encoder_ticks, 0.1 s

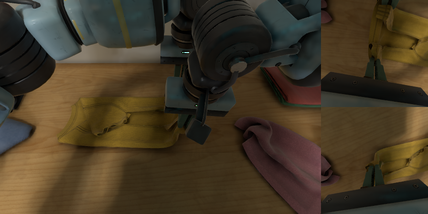R joints 147 28 -100 122 -78 75 -86, 407 -55 101, 9 10 -99, 1 100 10, 5. L joints 131 -1 -87 69 95 -97 -110, 542 -54 103, 0 2 -100, 1 100 2, 5. Torso joints 303. Base. Head 0 52. Camera 221 0 396, 62 0 -79, 0 -100 0
3715,2362,908,3441,1160,2897,1065,5,3535,2042,1062,2835,3130,949,792,5,303,0,0,2048,2047,2639

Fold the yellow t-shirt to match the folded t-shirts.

3720,2321,934,3399,1188,2895,1069,7,3555,2088,1063,2875,3149,930,787,7,304,0,0,2048,2047,2639
